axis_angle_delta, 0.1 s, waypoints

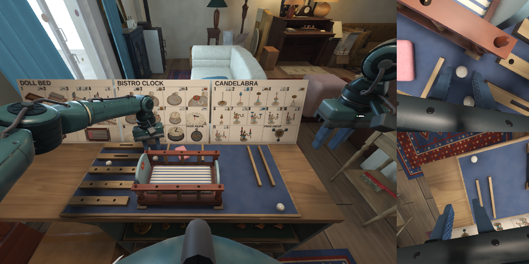R 400 -332 266, 0 0 -100, 2 100 0, 32. L 550 186 64, -25 -6 -97, -25 97 0, 35. Base. Head 0 41. Camera 113 0 560, 75 0 -66, 0 -100 0

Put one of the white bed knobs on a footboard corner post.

right position: -0.1 0.1 0.0; rotation: 0.02 -0.34 -0.94 0.3
left position: 0.0 0.0 -3.4
base: -0.1 0.0 0.0
head: -0.1 -0.1
